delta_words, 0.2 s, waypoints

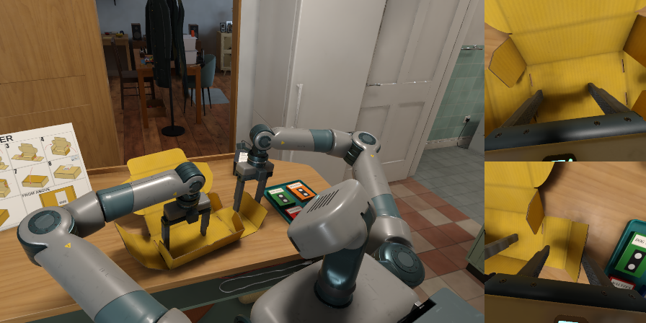R 47 674 888, -14 99 -9, 82 17 55, 79. L -149 714 756, -10 98 15, 83 0 56, 116. Base. Camera 1631, 2 49 87, 100 -5 0

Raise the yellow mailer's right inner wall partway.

R down 5 away 1 tipnear 1 tipleft 2 close 9 L left 1 down 15 tipaway 0 open 1 B500500500
